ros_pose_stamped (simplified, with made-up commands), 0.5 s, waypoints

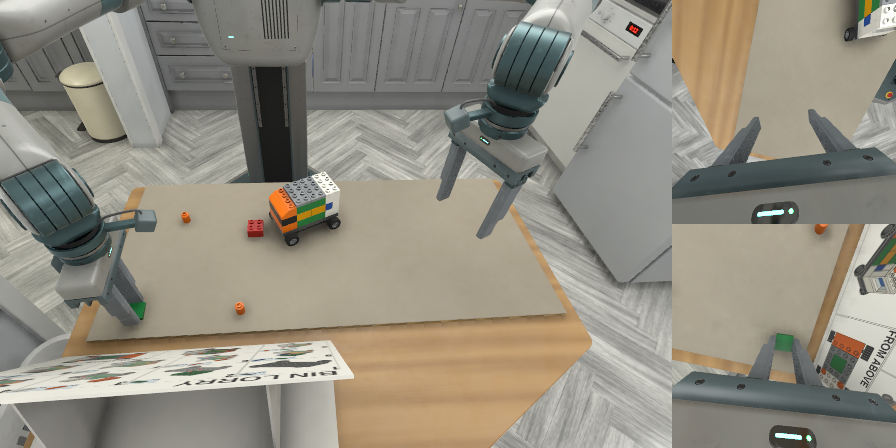R 732 -201 26, 0 0 -100, 100 10 0, 30. L 651 368 158, 0 0 -100, -90 -43 0, 90. Base. Camera 1064 92 594, -67 9 -74, 8 100 5
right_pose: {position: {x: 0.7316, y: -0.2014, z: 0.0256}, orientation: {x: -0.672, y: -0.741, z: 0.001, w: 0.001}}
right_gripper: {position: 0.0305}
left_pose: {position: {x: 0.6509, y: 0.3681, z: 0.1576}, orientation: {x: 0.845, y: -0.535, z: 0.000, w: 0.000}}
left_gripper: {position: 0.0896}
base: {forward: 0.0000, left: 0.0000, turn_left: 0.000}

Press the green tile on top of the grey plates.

right_pose: {position: {x: 0.7278, y: -0.1956, z: 0.0524}, orientation: {x: -0.680, y: -0.733, z: -0.002, w: 0.001}}
right_gripper: {position: 0.0002}
left_pose: {position: {x: 0.6511, y: 0.3682, z: 0.1574}, orientation: {x: 0.845, y: -0.535, z: 0.000, w: 0.001}}
